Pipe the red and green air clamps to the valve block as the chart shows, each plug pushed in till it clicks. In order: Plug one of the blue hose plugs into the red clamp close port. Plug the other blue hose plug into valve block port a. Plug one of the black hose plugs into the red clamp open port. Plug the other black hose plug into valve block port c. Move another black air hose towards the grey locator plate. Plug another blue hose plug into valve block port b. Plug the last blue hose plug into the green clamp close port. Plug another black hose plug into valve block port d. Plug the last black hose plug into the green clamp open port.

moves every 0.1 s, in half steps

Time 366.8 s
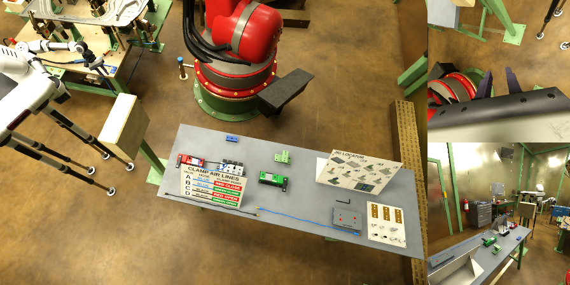C567 R291833530539587470409531474030e177780539

B482494519
B487495514
B492497509
B496499505
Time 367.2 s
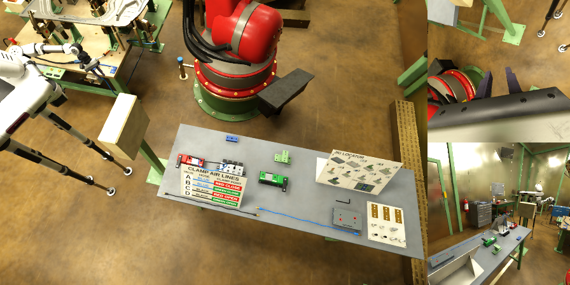C567 R284833527540587472410531469030e170780532

B497499502
B495497502
B491494504
B486492507
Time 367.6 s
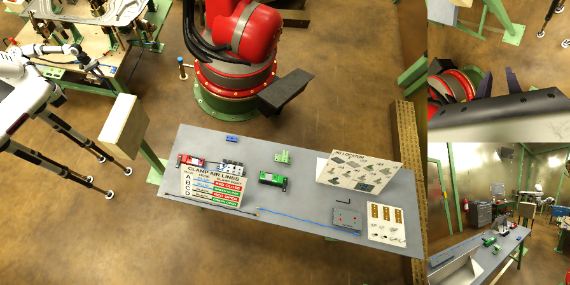C567 R283833526540587472410531468030e170780530

B482489510
B478487512
B474484513
B469482515
